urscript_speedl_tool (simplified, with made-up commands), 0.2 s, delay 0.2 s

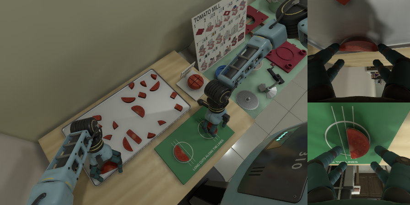R 287 664 192, 26 91 -31, 76 0 65, 60, tips 19 -38 131, 19 38 132, -19 33 131, -19 -33 131. L -161 675 17, 24 80 -55, 91 0 41, 69, tips 18 42 131, 19 -43 131, -19 -39 131, -19 39 131. Base. Camera 1554, 2 90 43, 100 -2 0

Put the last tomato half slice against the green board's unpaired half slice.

right: speedl(in_tool([0.130, -0.072, -0.104, 0.23, 0.15, 0.57]), a=5)
right: rq_move(78)
right: set_thumb([0.000, 0.000, 0.000])
right: set_index([0.000, 0.000, 0.000])
right: set_middle([0.000, 0.000, 0.000])
right: set_ring([0.000, 0.000, 0.000])
left: speedl(in_tool([-0.054, 0.050, -0.058, 0.08, 0.05, 0.16]), a=5)
left: rq_move(135)
left: set_thumb([0.000, 0.000, 0.000])
left: set_index([0.000, 0.008, 0.000])
left: set_middle([0.000, 0.006, 0.000])
left: set_ring([0.000, -0.006, 0.000])
set_base([0.000, 0.000, 0.00])
